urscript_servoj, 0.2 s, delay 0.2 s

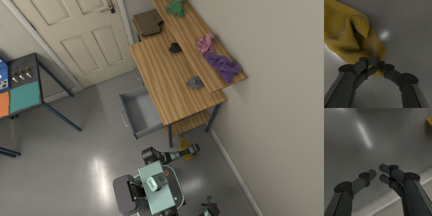R joints -1 18 122 33 -109 -54, 412 -241 296, 13 23 -97, 32 91 26, 5, tips 0 -12 145, 12 11 146, -12 10 146. L joints 15 -3 71 -3 -86 139, 497 215 110, 0 0 -100, 75 -67 0, 0, tips 0 8 146, 12 -8 147, -12 -9 147. Torso joints 149. Base. Camera 138 -121 2148, 10 43 -90, 93 -36 -6
servoj([-0.0135, 0.3159, 2.1263, 0.5751, -1.9016, -0.9511]) # right
rq_move(244) # right
set_thumb([0.000, -0.012, 0.145]) # right
set_index([0.012, 0.011, 0.146]) # right
set_middle([-0.012, 0.010, 0.146]) # right
servoj([0.2703, -0.0508, 1.2306, -0.0495, -1.5010, 2.4300]) # left
rq_move(255) # left
set_thumb([0.000, 0.008, 0.146]) # left
set_index([0.012, -0.008, 0.147]) # left
set_middle([-0.012, -0.009, 0.147]) # left
set_torso([0.149])
set_base([0.000, 0.000, 0.0000])

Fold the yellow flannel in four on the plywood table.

servoj([-0.0146, 0.3173, 2.1259, 0.5766, -1.9005, -0.9507]) # right
set_middle([-0.012, 0.009, 0.146]) # right
servoj([0.2686, -0.0514, 1.2335, -0.0501, -1.5028, 2.4300]) # left
set_thumb([0.000, -0.016, 0.132]) # left
set_index([0.012, 0.010, 0.138]) # left
set_middle([-0.012, 0.010, 0.138]) # left
set_torso([0.191])
set_base([0.000, 0.000, -0.0001])
